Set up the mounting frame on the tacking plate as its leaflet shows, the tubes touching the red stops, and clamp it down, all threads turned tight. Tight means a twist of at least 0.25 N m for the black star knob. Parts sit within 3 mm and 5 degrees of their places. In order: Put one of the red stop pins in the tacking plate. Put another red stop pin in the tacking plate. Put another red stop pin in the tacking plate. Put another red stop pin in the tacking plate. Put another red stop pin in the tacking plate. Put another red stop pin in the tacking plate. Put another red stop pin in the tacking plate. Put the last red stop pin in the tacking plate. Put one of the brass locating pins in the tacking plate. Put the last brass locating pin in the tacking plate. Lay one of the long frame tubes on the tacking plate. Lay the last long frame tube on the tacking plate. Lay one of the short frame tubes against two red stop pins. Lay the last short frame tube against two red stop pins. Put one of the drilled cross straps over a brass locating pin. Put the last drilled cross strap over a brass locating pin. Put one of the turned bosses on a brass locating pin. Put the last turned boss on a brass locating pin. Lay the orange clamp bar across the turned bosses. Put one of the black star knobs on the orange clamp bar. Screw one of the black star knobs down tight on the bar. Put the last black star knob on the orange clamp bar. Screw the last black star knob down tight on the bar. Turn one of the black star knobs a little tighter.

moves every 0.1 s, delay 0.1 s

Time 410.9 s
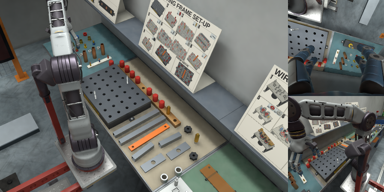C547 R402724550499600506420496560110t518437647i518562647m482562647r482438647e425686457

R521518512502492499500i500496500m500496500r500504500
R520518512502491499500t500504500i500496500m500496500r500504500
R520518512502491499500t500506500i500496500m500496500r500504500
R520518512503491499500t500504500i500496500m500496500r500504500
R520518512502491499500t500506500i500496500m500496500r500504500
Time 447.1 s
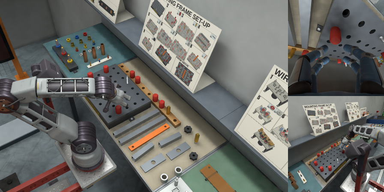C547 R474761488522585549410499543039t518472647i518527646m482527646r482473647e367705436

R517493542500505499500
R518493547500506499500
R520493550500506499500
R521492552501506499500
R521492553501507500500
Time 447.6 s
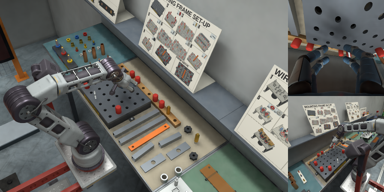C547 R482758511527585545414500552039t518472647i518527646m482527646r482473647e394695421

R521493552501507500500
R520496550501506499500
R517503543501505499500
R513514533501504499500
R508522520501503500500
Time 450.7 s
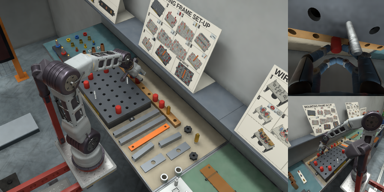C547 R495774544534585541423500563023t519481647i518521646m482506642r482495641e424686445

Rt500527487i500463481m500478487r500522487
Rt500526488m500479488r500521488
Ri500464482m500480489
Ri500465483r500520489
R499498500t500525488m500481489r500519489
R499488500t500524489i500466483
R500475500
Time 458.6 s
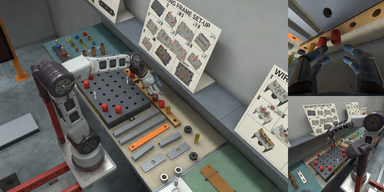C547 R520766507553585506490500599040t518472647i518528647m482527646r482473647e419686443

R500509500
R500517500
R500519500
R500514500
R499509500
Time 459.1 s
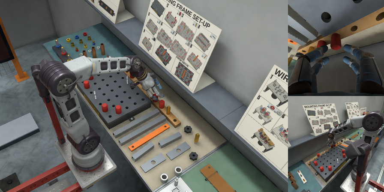C547 R520772507553585506490500599040t518472647i518528647m482527646r482473647e420686444

hold
R500500500
Rt500503500i500498500m500499500r500502500
Rt500506500i500495500m500495500r500506500
Rt500509500i500491500m500492500r500509500
Rt500507500i500489500m500490500r500511500
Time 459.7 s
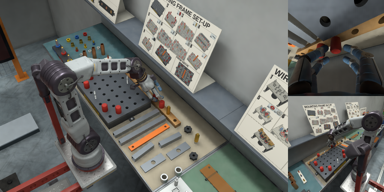C547 R520774507553585506490499599035t518475647i518526647m482526646r482475647e421686444

Rt500506500i500495500m500496500r500506500
Rt500500499i500500499m500495500r500505499
Rt500507497i500491497m500494498r500507497
Rt500517493i500475490m500480492r500521491
Rt500527488i500463482m500469483r500531483
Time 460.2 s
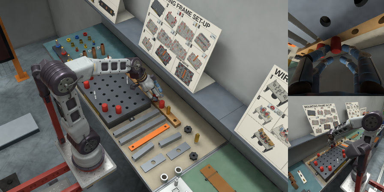C547 R520774507553585506490500599026t518479647i518521647m482516646r482486646e421686444

Rt500530485i500459477m500470481r500530481
Rt500529486i500460478m500476485r500524485
Rt500527487i500462480m500478487r500522486
Ri500463481m500479488r500521488
Rt500526488i500464481r500520488
Rt500525488i500464482m500480489
R500498500t500525489i500465483r500519489
R500488500
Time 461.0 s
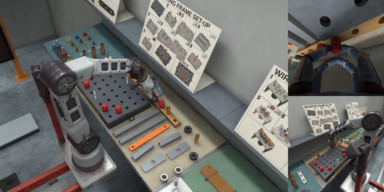C547 R520774507553585506490500599023t518481646i518520647m482506642r482496642e421686444

R499476500
R493464497t500524489i500466483m500481490r500518489
R483460493m500482490
R468471486t500523490i500466484r500518490
R457487481
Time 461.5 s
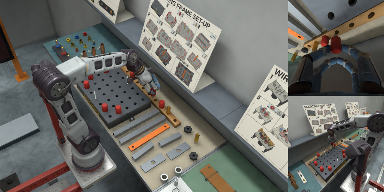C547 R515759505553584506490499599023t518481646i518520647m482507642r482496642e415687439

R454498479
R457503480
R467506485
R479506491
R490504496
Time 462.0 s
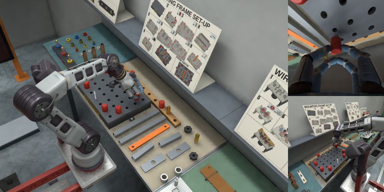C547 R494759496553584506490499599023t518481647i518520647m482507642r482496642e402693419

hold
hold
hold
R500502500i500467484m500483491r500517490
R500505500501500500500
R500507500
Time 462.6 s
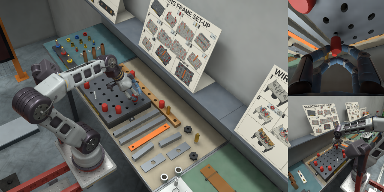C547 R493760495553585506490499599023t518481647i518520647m482507642r482496642e401694417

R500508500
R500510500
R500511500
R500509500
R499506500
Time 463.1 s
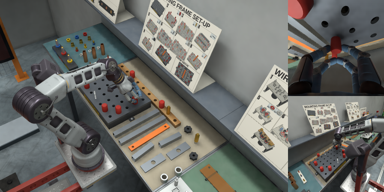C547 R493765495553584507490499599023t518481647i518520647m482507642r482496642e402694418

hold
R500500500
hold
hold
R500500500500500499500t500517493i500474489m500487493r500513493
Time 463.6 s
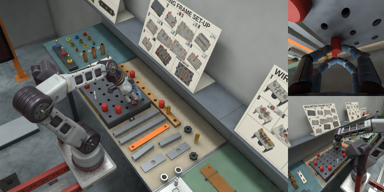C547 R493767495553584507490499599023t518481647i518520647m482507642r482496642e402694418

Rt500506498i500491497m500495498r500505498
Rt500499500i500500501m500501500r500499500
Ri500501500
hold
Rt500499500i500500499m500500499r500499500
Rt500497500i500502500m500502500r500498500
Rt500493500i500506500m500510502r500490502
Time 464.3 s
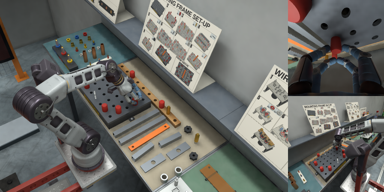C547 R493767495554584507490499599028t518478647i518523647m482509642r482494643e402694418

Rt500493500i500508500m500515503r500483503
Rt500496500i500505500m500514503r500483503
Rt500500499i500501499m500510502r500488502
Ri500498499r500493501
R500498500t500501500m500503501
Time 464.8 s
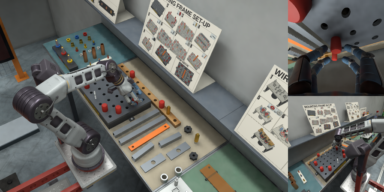C547 R493767495554584507490499599040t518472646i518529647m482525646r482475646e402694418

R502490500i500499500
R507482500500499500500
R520485501500496501500m500501500
R535494501499492501500
R546503502499489501500
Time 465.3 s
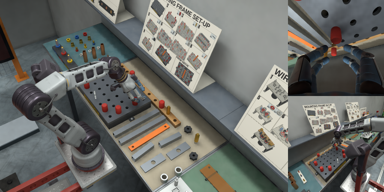C547 R499761495553585509486499599039t518473647i518527646m482527647r482473646e401693420

R551507502500488500500
R552508501500489499500
R547508501500490499500
R534508501500493499500
R522507500500496499500
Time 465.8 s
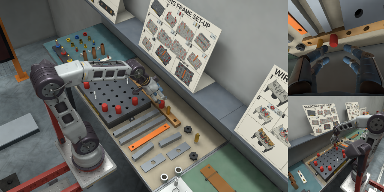C547 R524765497550585518467499594039t518473647i518527646m482527647r482473646e410687441

R510504500500498499500
hold
hold
hold
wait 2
R499500501
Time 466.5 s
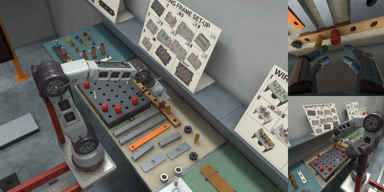C547 R528766497550584519464500593039t518473647i518527646m482527647r482473646e415687444

hold
hold
hold
R500508499
R500516499
R500519500
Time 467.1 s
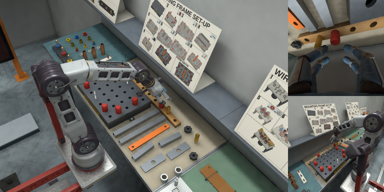C547 R528767497550584519464500593039t518473647i518527646m482527647r482473646e415687444

R500515500
R500509500
hold
hold
Rt500502500i500499500m500498500r500501500
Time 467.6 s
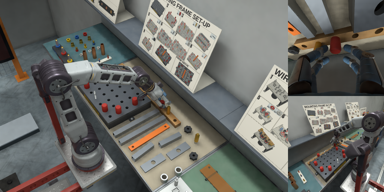C547 R528774497550584519464500593039t518473647i518527646m482527647r482473646e417686445

Rt500505500i500495500m500495500r500504500
Rt500508500i500492500m500491500r500508500
Rt500510500i500490500m500489500r500510500
Rt501500500i500495500m500495500r500509500
Rt500499499i500501500m500495500r500504500
Rt500504499i500497499m500498500r500500499
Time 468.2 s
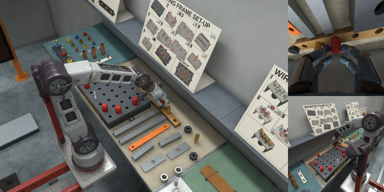C547 R528774497550584519464500593026t518479648i518521647m482517647r482483646e417686445

Rt500516496i500483494m500484494r500513495
Rt500525490i500468485m500471485r500527486
Rt500531484i500460477m500466478r500534480
Rt500528486i500461479m500477485r500524486
Rt500527487i500462480m500478487r500522487
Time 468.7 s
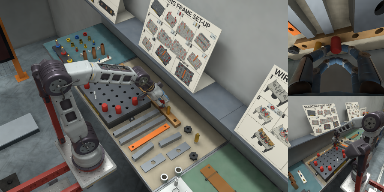C547 R528774497550584519464500593023t518481647i518520646m482504642r482494642e417686445

Rt500526488i500463481m500479488r500521488
Ri500464482m500480488
Rt500525488m500480488r500520489
R500498500t500525489i500465483m500481489r500519490
R500489500
R499478500
R495467503t500524490i500466484
R489462507t500523490m500482490r500518490
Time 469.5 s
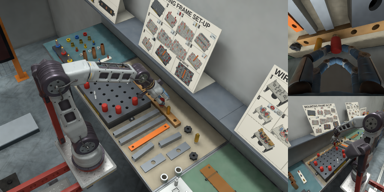C547 R527768497550584519464500593023t518481647i518520647m482504642r482494642e416687444

R476469513i500467485
R465482518t500522490i500468485m500483491r500517491
R458494522
R456500524i500469486m500484492r500516492
R458503523t500521491
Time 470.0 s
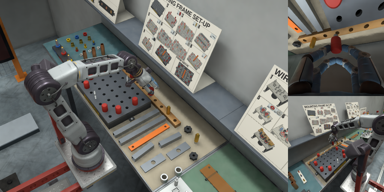C547 R511757505550584519465500593023t518481647i518520647m482505642r482494642e408689435

R463504520r500515492
R472505514i500470486m500485491
R483505509
R492503504
Rt500520491i500471487m500486492
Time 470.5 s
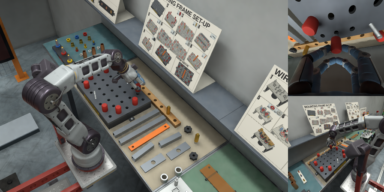C547 R496759513550584519464500593023t518481647i518520647m482504642r482494642e409690425

hold
hold
R499502500
R499505500501500499500
R499507499
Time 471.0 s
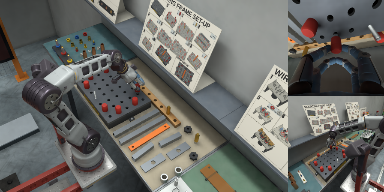C547 R495760513550584520464499593023t519481647i518520647m482505642r482494642e409690425

R500508500
R500510500
R500511500
R500509500
R500506500
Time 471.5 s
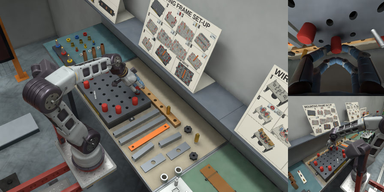C547 R496765513551584520464499593023t519481647i518520647m482505642r482494642e409690426

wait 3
R500500500t500511496i500484494m500492496r500508496
Rt499500500i500499500m500499500r500501500
Rt500499500i500501500m500501500r500499500
hold
Rt500500499i500501500r500499500
Rt500499500m500501500
Rt500496499i500504499m500505500r500495500
Rt500491499i500507499m500515502r500486502
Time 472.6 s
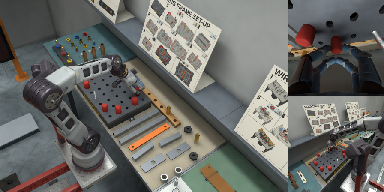C547 R496767513551584520464499593029t518479647i518523647m482507643r482492643e410690426

Rt500493500m500517503r500484503
Rt500498500i500503500m500514503r500487503
Rm500509502r500492502
Ri500498500
R499494501
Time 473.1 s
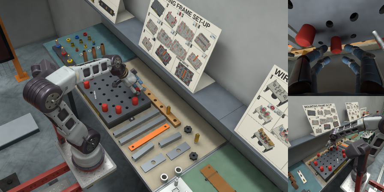C547 R496767513551584520464499593041t518472646i518529646m482525646r482475646e410690426

R499483502
R498477512r500499500
R496478527
R493486541
R491496550
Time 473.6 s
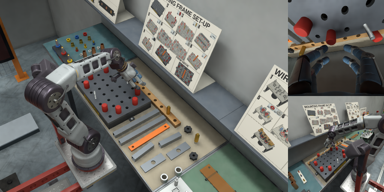C547 R494758518551584520464499593039t518472646i518527646m482527647r482473647e413689427

R490503554
R490504556500499501500
R491506550
R492509541
R494513529500500500500
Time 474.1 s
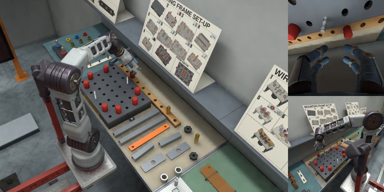C547 R489759546550584520464500593039t518472646i518527646m482527647r482473647e426686446

R497519516
R499518507
hold
R500502500
hold
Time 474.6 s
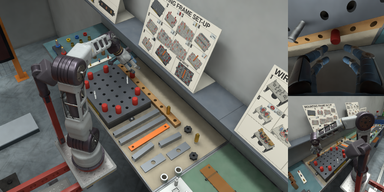C547 R487766554550585519464500593039t518472646i518527646m482527647r482473647e429686455

hold
hold
R500509500
R500518500
R500520500
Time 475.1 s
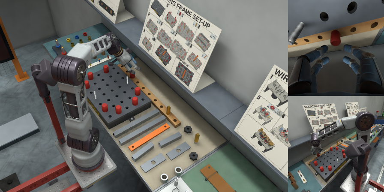C547 R487769554550585519464500593039t518472646i518527646m482527647r482473647e429686455

R500514500
R500508500
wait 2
Rt500501500i500499500m500498500r500502500
Rt500504500i500496500m500495500r500505500
Rt500508500i500492500m500492500r500509500
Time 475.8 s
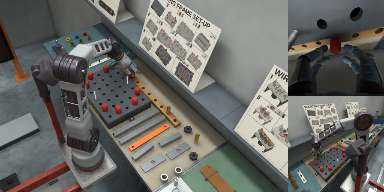C547 R487774554550584520464500593039t518473646i518527646m482527647r482473647e430686458

Rt500510500i500490500m500490500r500511500
Rt500509500i500490500m500495500r500505500
Rt500498500i500501500m500495500r500505500
Rt500506497i500491497m500493497r500508497
Rt500518493i500476490m500478490r500522490
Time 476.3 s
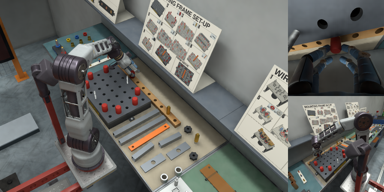C547 R487774554550585520464500593026t518479647i518521647m482517647r482483647e430686457

Rt500528487i500464481m500468481r500532481
Rt500529486i500462478m500472482r500528482
Rt500529486i500461478m500475485r500525484
Rr500525485
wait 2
R500490500
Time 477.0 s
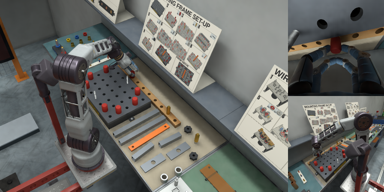C547 R487774554550584520464500593023t518481646i518519646m482505642r482495642e430686458

R499479500
R497468500t500527487i500462480m500477486r500523486
R492463500
R480469500
R468481501
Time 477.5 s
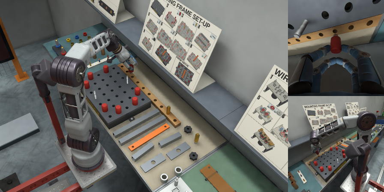C547 R484760554550584520464499593023t518481646i518520646m482505642r482495642e428686453

R463493501
R464501501
R473505501
R483506500
R492504500
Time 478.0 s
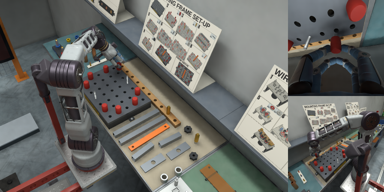C547 R468759554550584520464500593023t518481646i518520646m482505642r482495642e427686450

hold
R500499500500500501500t500526488i500463480m500478487r500522486
hold
hold
R500502500
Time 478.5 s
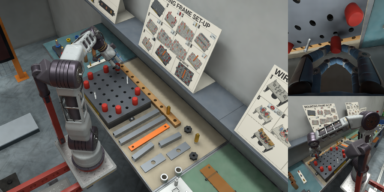C547 R466760554549585519464499593023t519481646i518520646m482505642r482495642e427686450

R500505500
R500507500500500499500
R500508499
R500510499
R500511500
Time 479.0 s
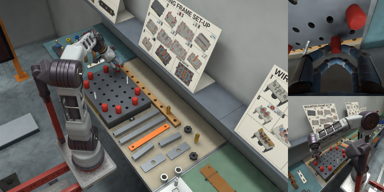C547 R467763554550584520464500593023t519481646i518520646m482505642r482495642e427686450

R500509500
R500506500
R500503500
hold
hold
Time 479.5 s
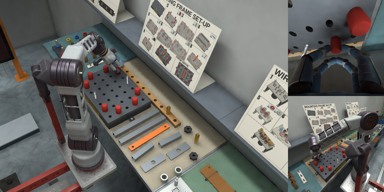C547 R467767554550584520464500593023t519481646i518520646m482505642r482495642e427686452

R500500500t500520492i500471487m500483491r500517491
Rt500507498i500489497m500494497r500506497
Rt500499500i500500501m500499500r500500501
Ri500501500m500501500r500499500
hold
Rt500500499i500500499m500500499r500500499
Rt500498499i500502499m500502499r500498499
Rt500493500i500506500m500510502r500490502
Rt500492500i500508500m500516503r500484503
Rt500495500i500505500m500516503r500484503
Rt500499500i500501500m500511502r500489502
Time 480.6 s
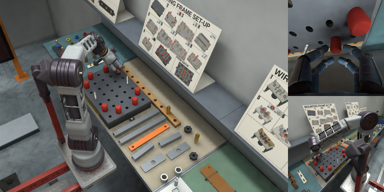C547 R467767554550584520464500593038t519473646i518527646m482515644r482485644e427686452

Rt500502500r500494501
R500498500m500503501r500497501
R500489499r500498501
R503478497i500499500
R511472488
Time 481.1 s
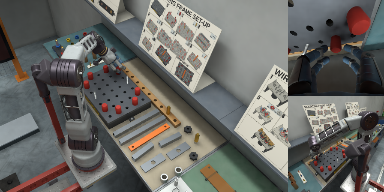C547 R467765554550584520464500593039t519473646i518528646m482526646r482474647e427686451

R520472479
R529483470t500502500i500496499m500496499r500505499
R535495464500500500500t500500501i500499500m500499500r500501499
R537502461t500501500i500497500m500498500r500503499
R537503460t500505499i500493499m500493499r500507498
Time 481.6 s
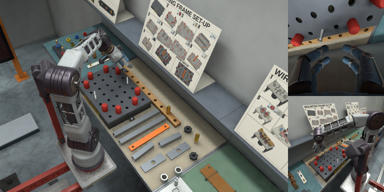C547 R479755542550584520464499593036t519474646i518525646m482525646r482475646e424686439

R538504460t500501500i500500501m500500501r500499500
R538504461t500500501r500498501
R538505461i500503501
R538504461m500501500r500499501
R538504461t500501500
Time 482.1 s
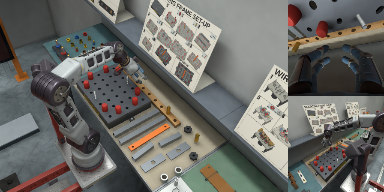C547 R499757521550584520464499593034t519475647i518524647m482524647r482476646e415688432

R538504461i500499500m500499500r500501500
R538504461
R538504461t500501500m500499500
R538505461r500501500
R537505462t500501500i500499500
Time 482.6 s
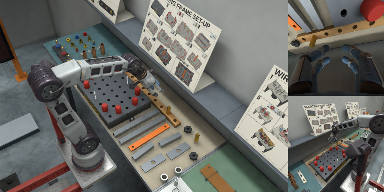C547 R520759501550584520464499593032t519476647i518524647m482524647r482476647e410688439

R532505468r500501500
R525506475
R515510485499500500500
R507512492
R502509497
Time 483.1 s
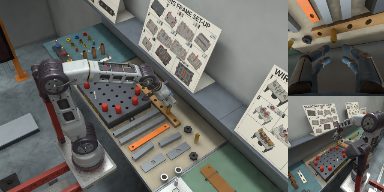C547 R535762486550584520464499593030t519477647i518523647m482524647r482477647e416686446

hold
hold
hold
R500509500
R500517500
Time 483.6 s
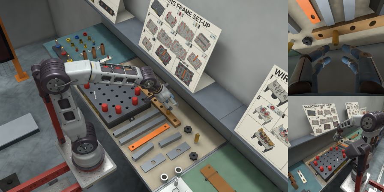C547 R536765485550584520464500593030t519477647i518523647m482524647r482477647e417686447

R500519500
R500514500
R500508500
R500503500
hold
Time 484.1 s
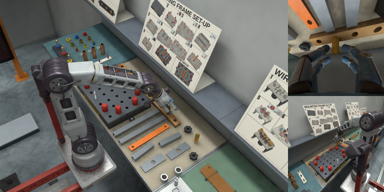C547 R536772485550584519464500593030t519477647i518523647m482524647r482477647e419686447

Rt500502500i500498500m500498500r500502500
Rt500506500i500494500m500494500r500505500
Rt500509500i500491500m500491500r500508500
Rt500508500i500489500m500489500r500510500
Rt500506500i500494500m500494500r500505500
Rt500500499i500500499m500495500r500505500
